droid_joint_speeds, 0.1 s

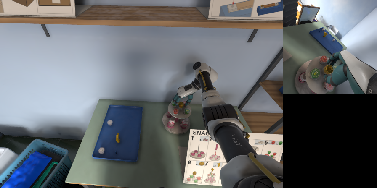R joints 49 34 42 59 -100 -94, 511 -452 194, 0 0 -100, 26 97 0, 39, tips 15 20 124, 24 73 125, 6 74 125, -10 40 66, -21 39 60. Torso joints 454. Base. Head -20 43. Camera 81 -34 801, 68 -25 -69, -35 -94 0

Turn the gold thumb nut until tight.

[-0.01, 0.00, 0.02, 0.00, 0.00, 0.01, 0.65, 0.003, 0.058, -0.001, -0.011, -0.039, 0.000, 0.000, -0.047, 0.000, 0.000, 0.000, 0.000, 0.000, 0.000, 0.000, 0.000, 0.000, 0.000, 0.00, 0.00, 0.00]
